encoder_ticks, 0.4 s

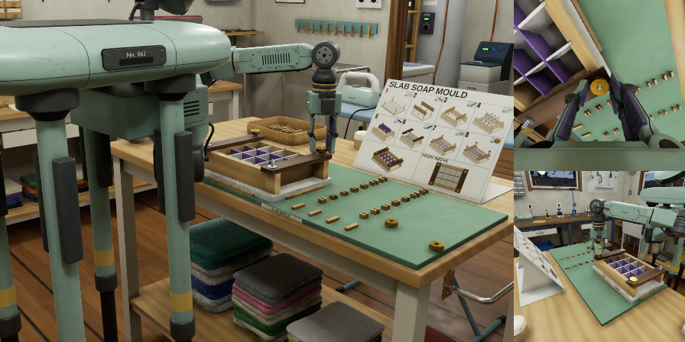R joints -49 113 75 106 64 97 -116, 663 -75 963, 0 0 -100, 80 -59 0, 37. Torso joints 584. Base. Camera -531 -917 1354, 71 64 -31, 67 -74 1
1492,3334,2903,3257,2772,3148,733,37,584,0,0,2048

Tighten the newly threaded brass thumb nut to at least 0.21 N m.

1495,3317,2890,3259,2784,3163,854,0,585,0,0,2048
